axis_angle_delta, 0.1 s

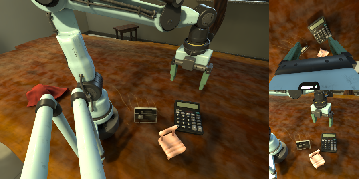R 337 -62 193, 12 3 -99, 58 -81 4, 94. Camera 28 -360 476, 25 72 -65, 94 -33 0

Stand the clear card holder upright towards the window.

position: -1.6 0.7 -0.9; rotation: -0.25 -0.12 0.96 17.7
